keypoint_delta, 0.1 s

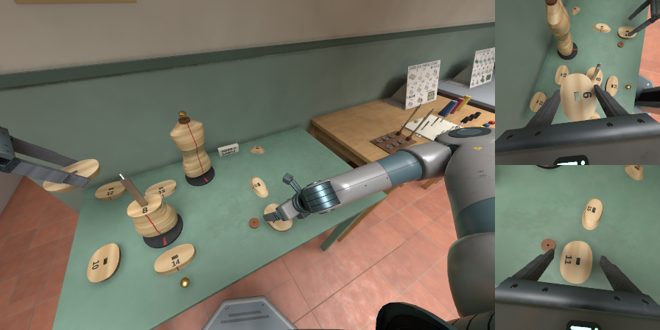R 124 599 347, -25 89 37, 83 0 56, 114. L -437 318 290, 30 89 35, 75 1 -66, 83. Base. Camera 669, 0 71 70, 100 0 0

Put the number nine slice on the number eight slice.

R500500500 L551465515494499455549501487 B500500500
